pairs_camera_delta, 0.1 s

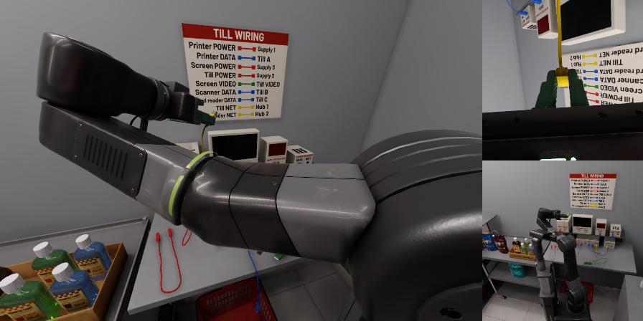R -85 -101 397, 49 2 87, -85 -22 48, 15. Base. Head 60 24. Camera 1426, 0 -91 -41

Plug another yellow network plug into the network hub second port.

position x=+1 y=-56 z=-27 rotation rx=+5.4 ry=+7.0 rz=-1.1 grip=-15 | base forward=+0 left=+0 turn_left=+0.0 | head pan=-0.1 tilt=+0.1
